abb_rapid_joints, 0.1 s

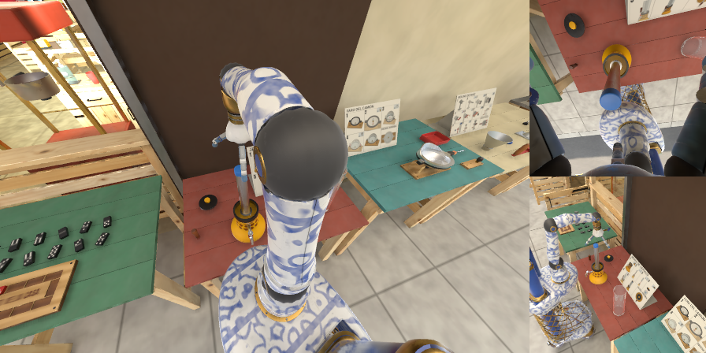R joints 18 0 0 102 0 74 131, 420 -112 463, 6 -1 -100, -86 -51 -4, 142, tips 0 -109 127, 96 55 129, -96 55 129. Torso joints 571. Base. Camera 3 104 873, 54 -40 -74, -60 -80 0
MoveAbsJ [17.7,0.4,0.0,101.9,0.4,74.4,131.4], vmax, fine, tool0;
g_MoveTo 142.1;
Set_thumb [0.0,-108.9,127.0];
Set_index [95.7,55.3,128.5];
Set_middle [-96.1,55.3,128.7];
Set_torso [570.5];
Set_base [0.0,0.0,0.0];

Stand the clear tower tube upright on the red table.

MoveAbsJ [20.1,0.8,-2.1,99.5,-0.3,66.5,108.3], vmax, fine, tool0;
Set_thumb [0.0,-109.0,126.4];
Set_index [95.4,55.3,128.9];
Set_middle [-96.0,55.3,128.8];
